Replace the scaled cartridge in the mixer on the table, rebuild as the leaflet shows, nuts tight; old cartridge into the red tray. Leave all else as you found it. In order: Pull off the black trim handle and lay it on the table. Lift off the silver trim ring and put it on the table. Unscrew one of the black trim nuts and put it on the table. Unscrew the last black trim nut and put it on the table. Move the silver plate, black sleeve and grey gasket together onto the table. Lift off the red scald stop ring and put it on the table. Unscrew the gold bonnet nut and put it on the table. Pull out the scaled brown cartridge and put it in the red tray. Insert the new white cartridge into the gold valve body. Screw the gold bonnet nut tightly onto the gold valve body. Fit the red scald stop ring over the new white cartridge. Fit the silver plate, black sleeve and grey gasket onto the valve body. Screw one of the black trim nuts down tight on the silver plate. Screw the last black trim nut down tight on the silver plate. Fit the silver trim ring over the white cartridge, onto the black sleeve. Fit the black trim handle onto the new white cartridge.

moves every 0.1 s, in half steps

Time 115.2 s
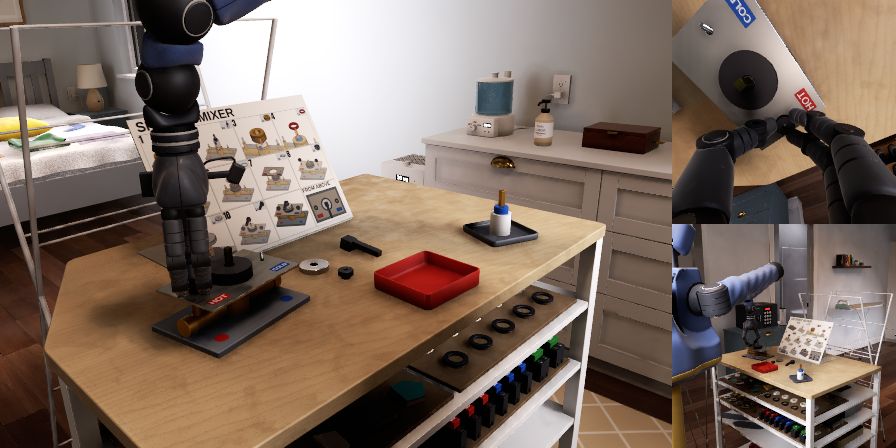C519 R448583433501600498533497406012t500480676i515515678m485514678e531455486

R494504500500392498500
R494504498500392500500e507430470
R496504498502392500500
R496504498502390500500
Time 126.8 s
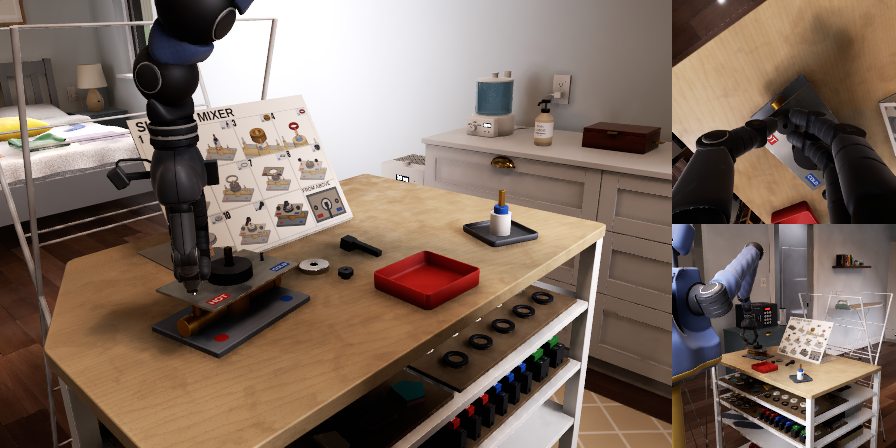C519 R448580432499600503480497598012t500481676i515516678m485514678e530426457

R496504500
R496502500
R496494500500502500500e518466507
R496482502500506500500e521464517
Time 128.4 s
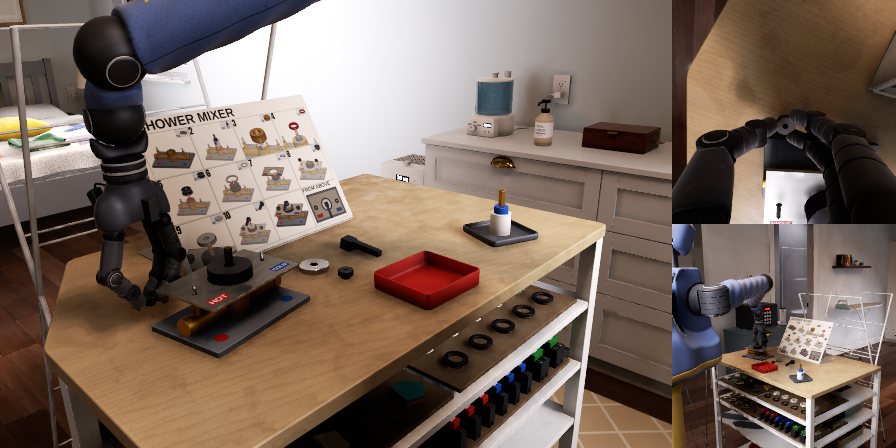C519 R426596447502600502556497582012t500481676i515515678m485514678e521472469

R494530502t500510497i500492497m500494498e509494526
Rt500508497m500495498e509480524
hold
R494506498500500500500
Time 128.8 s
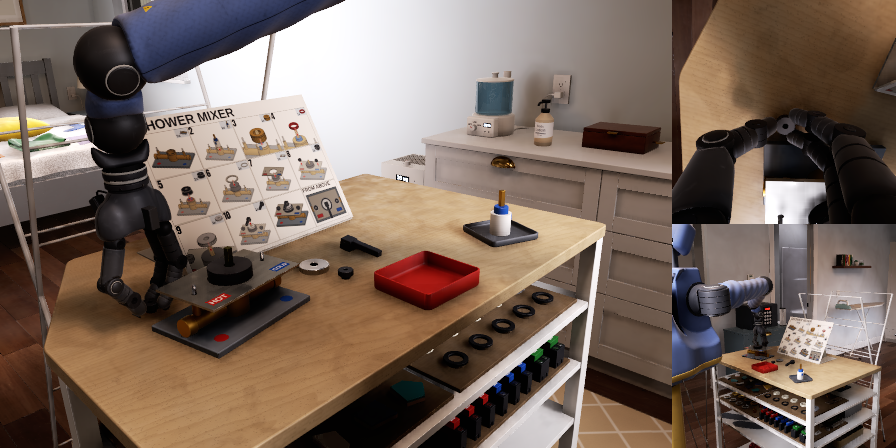C519 R426598448502600502557497582012t500480676i515515678m485515678e521476469

hold
R496510500
R496514502
R496516502
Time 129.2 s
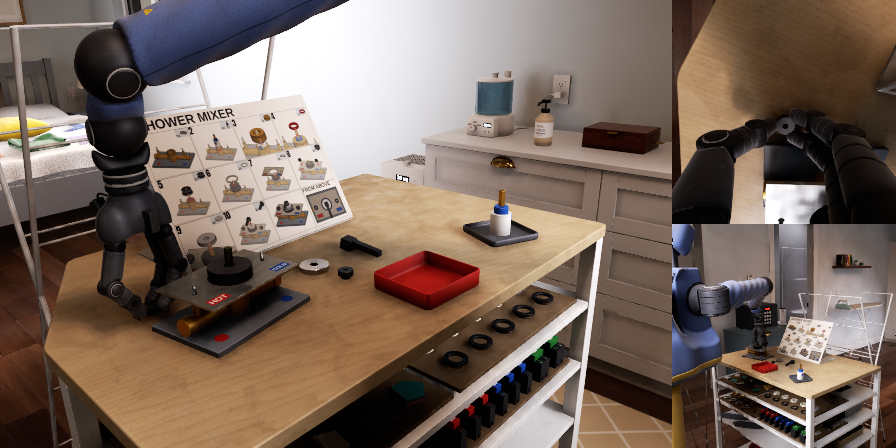C519 R426599448502600502557497582012t500480676i515515678m485515678e521477469

R494516502
R494516502
R494514502
R496502500t500510497m500494498
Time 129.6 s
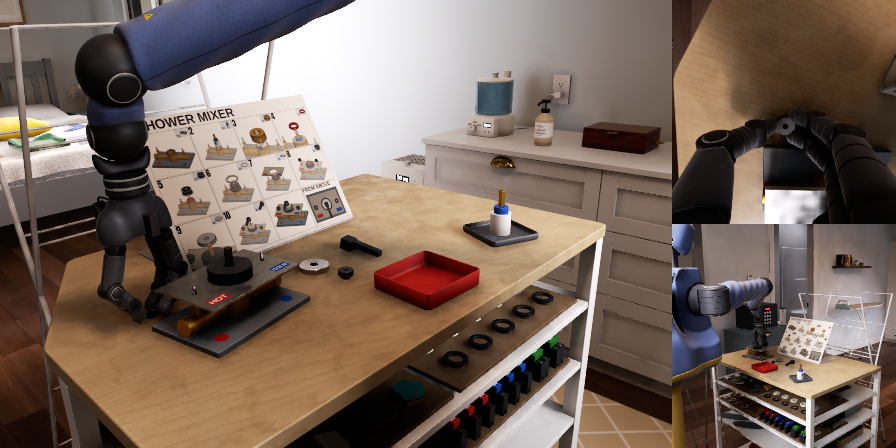C519 R426601448502600502557497582012t500480676i515515678m485515678e521478469

Rt500510496
hold
hold
hold
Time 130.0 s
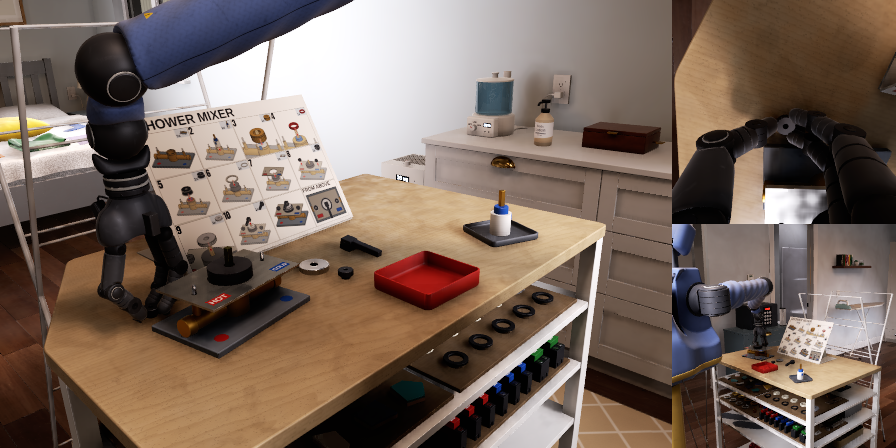C519 R426600447502600502557497582012t500481676i515516678m485515678e521477469

hold
Rt500506498i500494498m500496499
R494506502500502500500t500501500i500499500m500499500
Rt500499500i500501500m500501500
R496504500t500498500i500502500m500502500
R496488500500502498500t500497500i500503500m500504500
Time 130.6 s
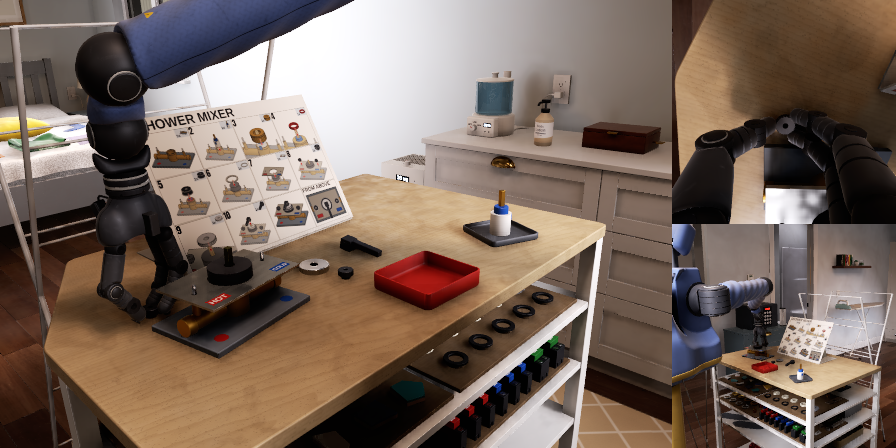C519 R426600447501600502558498581016t500479676i515517678m485516678e521477469

R496468502500510498500t500495500i500507500m500507500
R494450502500544500500t500486500i500516500m500516500
R496442500500578500500t500479500i500522500m500522500
R498440496500596500500t500478500i500522500m500523500
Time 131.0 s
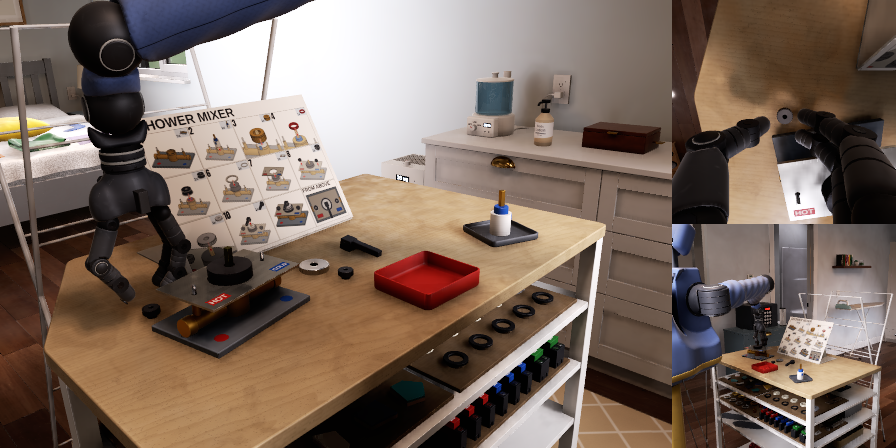C519 R426589447501600502580498560042t500466677i515531679m485530678e522473472

R502442490498600500500t500486500
R509450476498598498500
R515456468500594498500
R521468463500590498500
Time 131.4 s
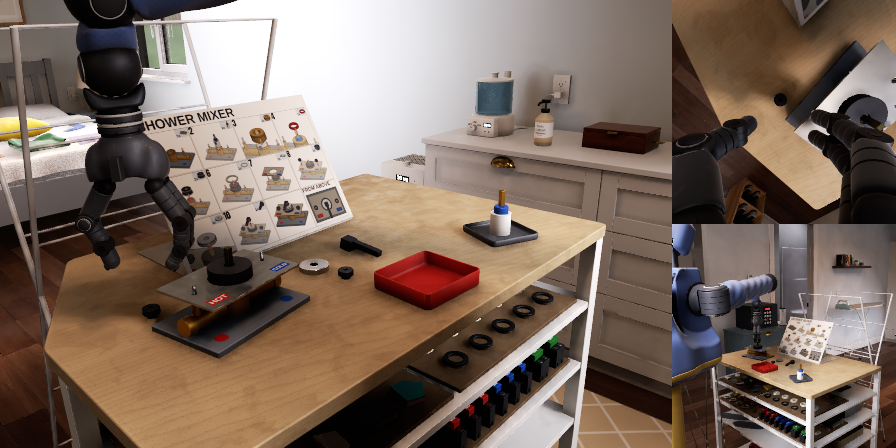C519 R429577443502600500600498493070t500453677i515545678m485545678e524472477

R525474465500588500500
R529480475498584500500
R534482487498584498500e530486563
R540486499498586498500e532484565
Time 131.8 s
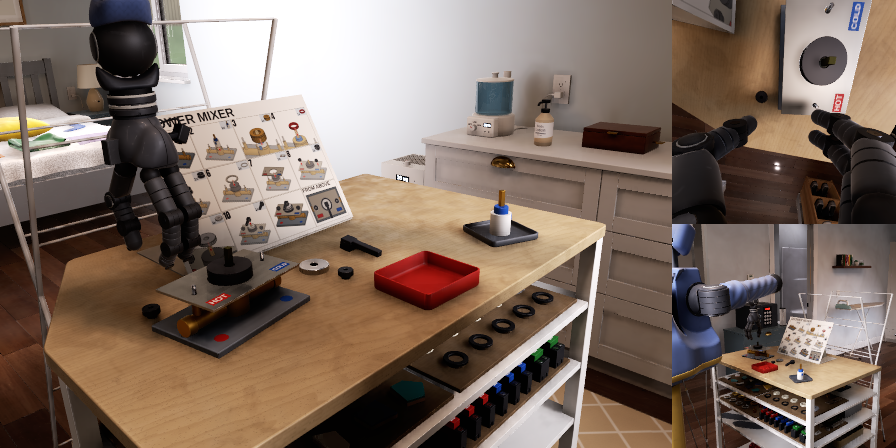C519 R436571438501600499576499435070t500453677i515545678m485546678e528472485

R546490510500586498500e538480571
R549492520500586498500e543480577
R549492526498584498500e544476573
R549496526498582498500e544476569
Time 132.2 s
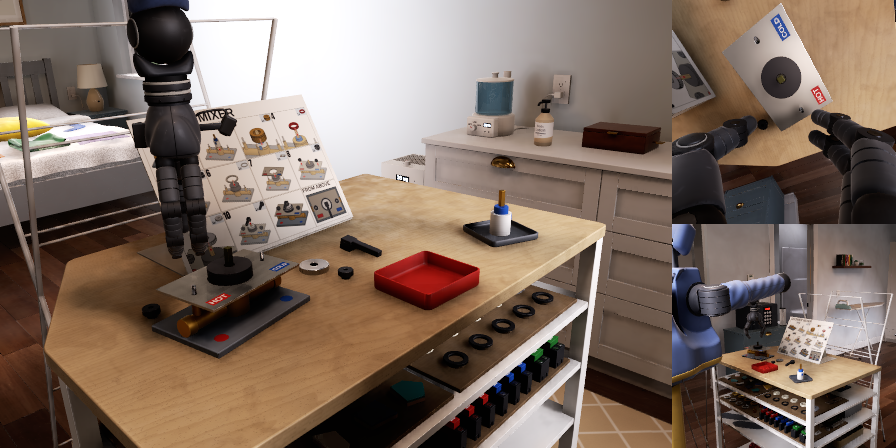C519 R447568441500600499523499403070t500453677i515545678m485546678e534471498

R547496524498582498500e544448559
R543500519500580498500e543418545
R539506517500578498500e539410533
R526526511498568498500e527428519
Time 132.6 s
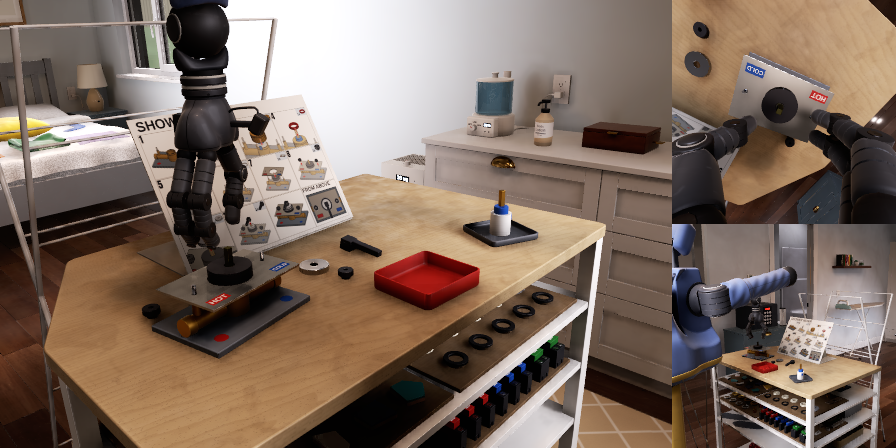C519 R457568446499600500465500406070t500453677i515545678m485546678e541460506

R510546506498554498500e516452507
R500552504498530498500e508480504
R496542502
R496526502
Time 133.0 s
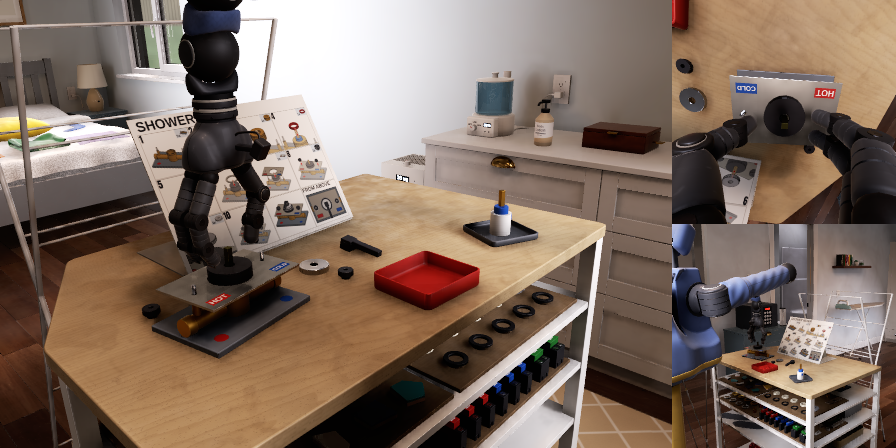C519 R459576447500600499442499418070t500452677i515545678m485546678e541458505

R496512500500500500500
hold
hold
hold
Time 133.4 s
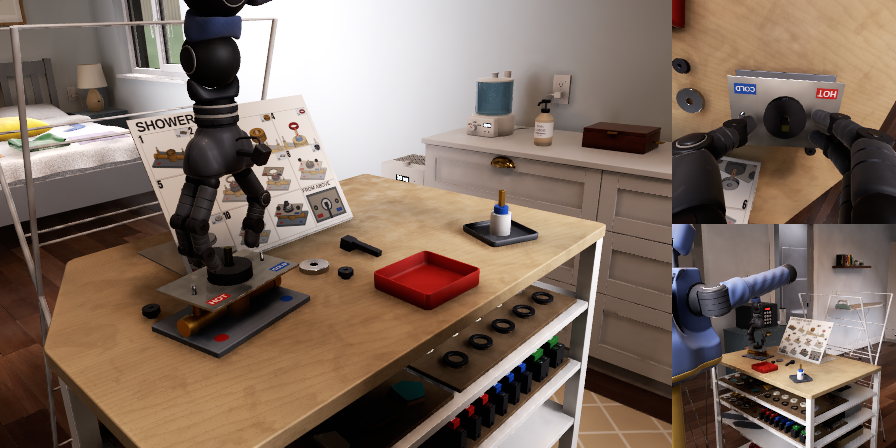C519 R459577447500600499442499418070t500452677i515545678m485546678e541459505

hold
R496508500
R496512500
R496516500
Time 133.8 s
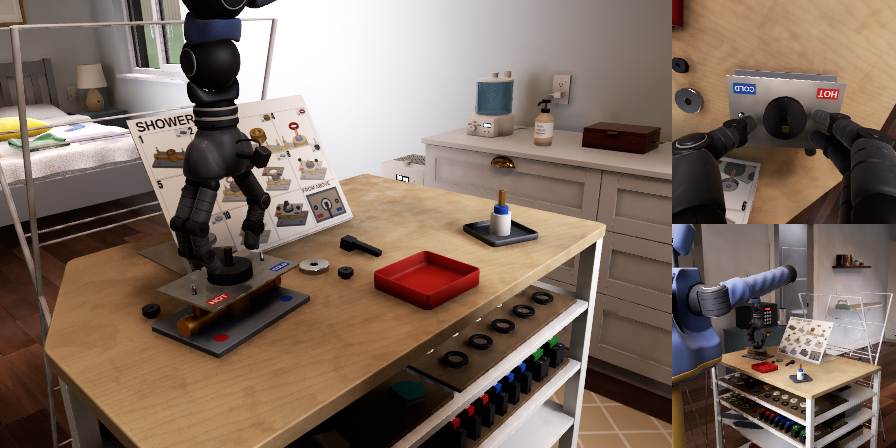C519 R459578447500600499442499418070t500452677i515545678m485546678e541459505

R494516498
R494516498
R496516498
R498516500
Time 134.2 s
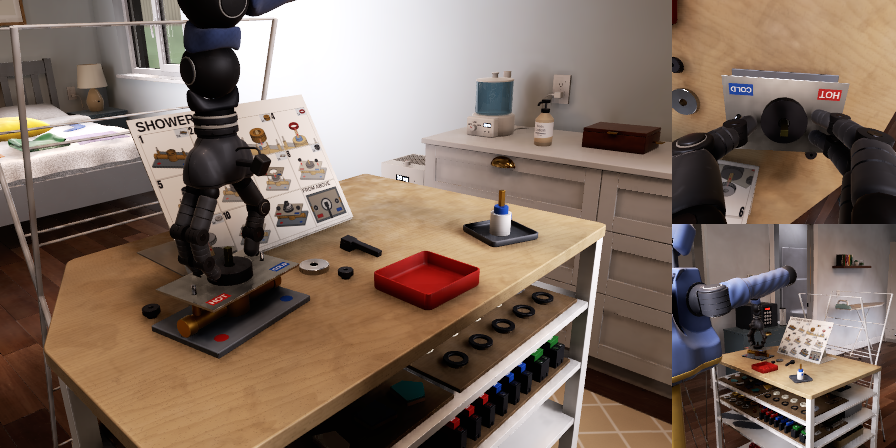C519 R458581447500600499442499418070t500452677i515545678m485546678e540461505

R496514500
R496514500
R496516500
R496516500
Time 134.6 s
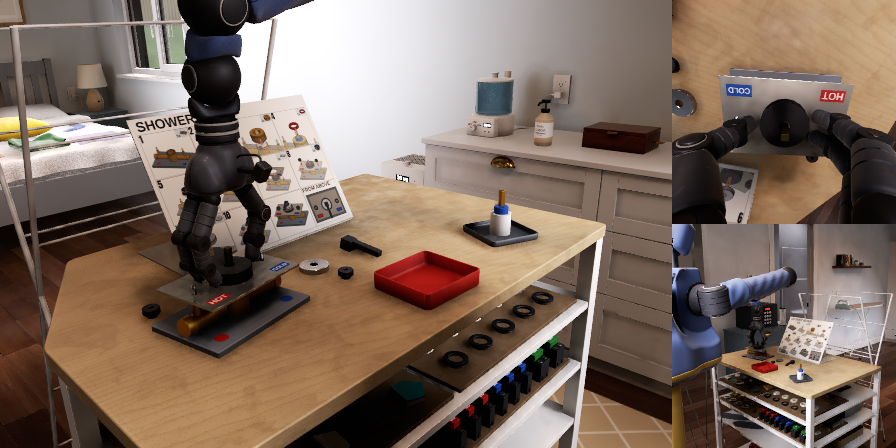C519 R459583447500600499442499418070t500452677i515545678m485546678e540463505

R496516500
R496516500
R496504500i500501500
hold
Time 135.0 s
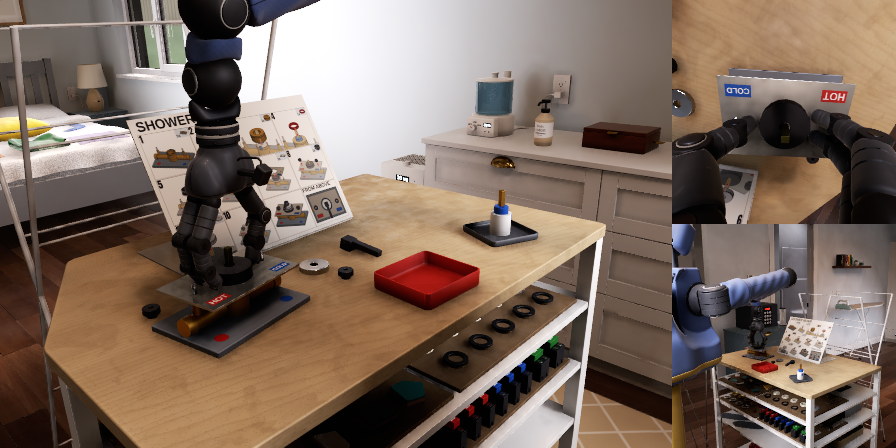C519 R458584447500600499442499418071t500452676i515546678m485546678e540464505

hold
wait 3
Rt500501500i500499500m500499500
Rt500505500i500495500m500495500
hold
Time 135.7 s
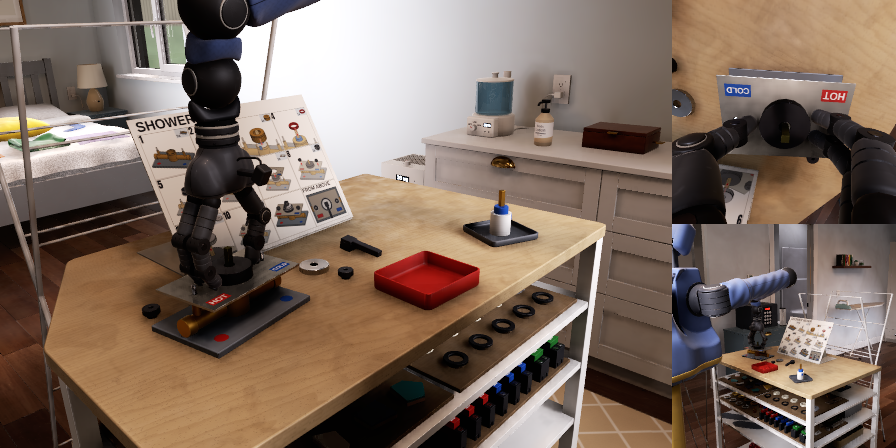C519 R458584447500600499442499418069t500453677i515545678m485545678e540464505

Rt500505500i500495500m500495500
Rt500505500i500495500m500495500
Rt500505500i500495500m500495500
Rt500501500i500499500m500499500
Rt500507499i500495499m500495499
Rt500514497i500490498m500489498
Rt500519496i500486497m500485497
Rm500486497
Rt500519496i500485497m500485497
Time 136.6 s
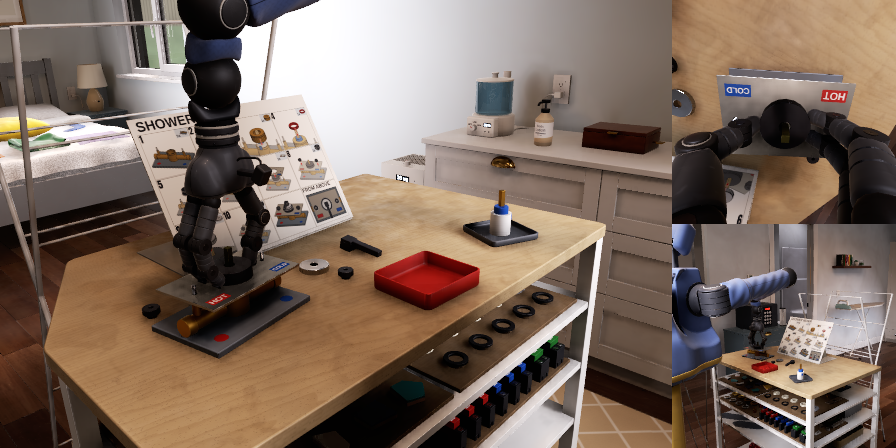C519 R458584447500600499442499418057t500459676i515539678m485539678e540464505

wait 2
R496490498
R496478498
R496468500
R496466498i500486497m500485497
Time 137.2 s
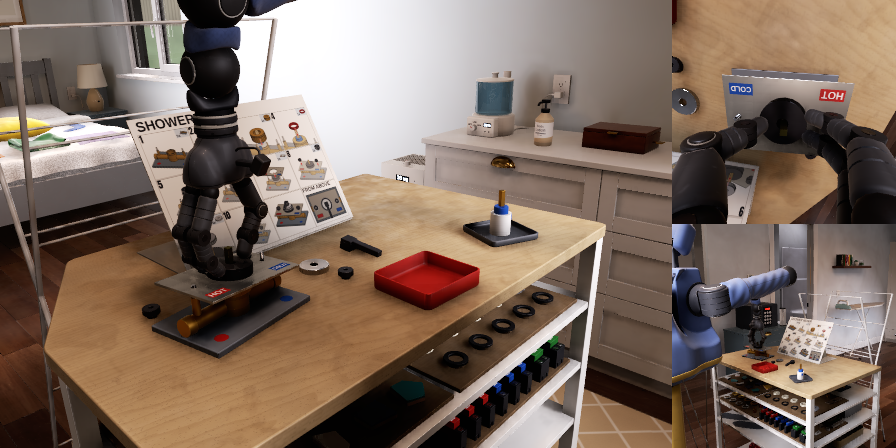C519 R458579447500600499442499418037t500472674i515532677m485532677e540461505

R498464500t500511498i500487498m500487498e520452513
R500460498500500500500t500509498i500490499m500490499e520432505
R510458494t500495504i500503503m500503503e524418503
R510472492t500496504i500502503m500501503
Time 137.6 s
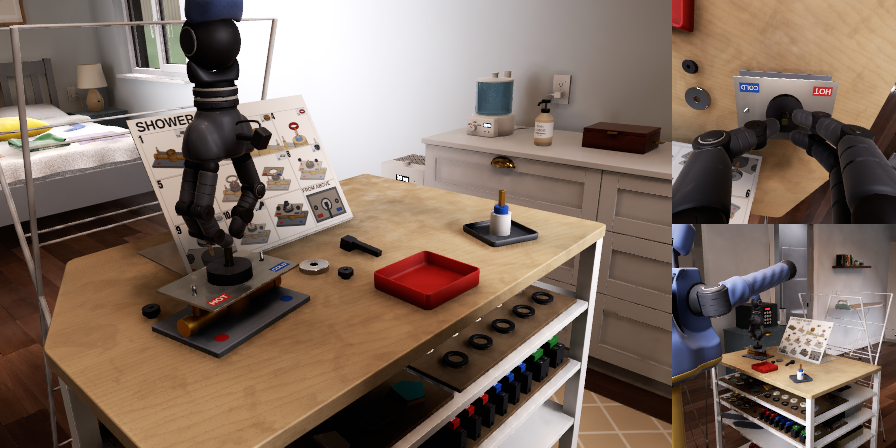C519 R460570446499600499442499418015t500482672i515520675m485520675e542451505

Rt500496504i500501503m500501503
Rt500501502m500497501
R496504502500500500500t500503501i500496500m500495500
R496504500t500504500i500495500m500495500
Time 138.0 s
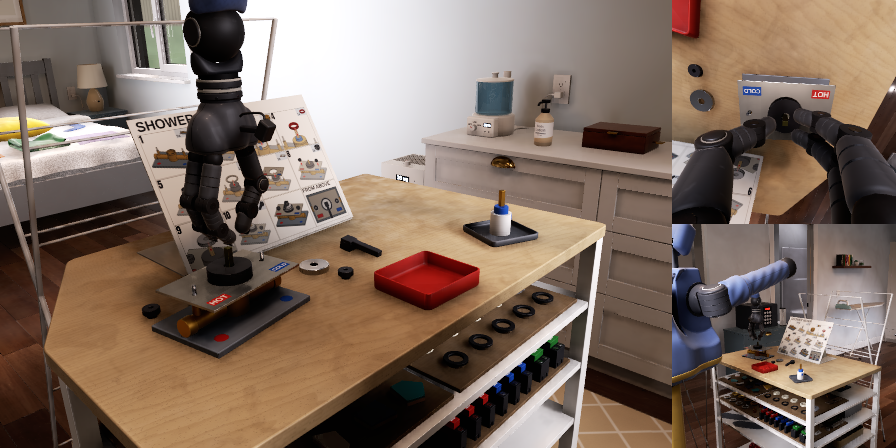C519 R461569446499600499442499418020t500478677i515521678m485520678e543450505

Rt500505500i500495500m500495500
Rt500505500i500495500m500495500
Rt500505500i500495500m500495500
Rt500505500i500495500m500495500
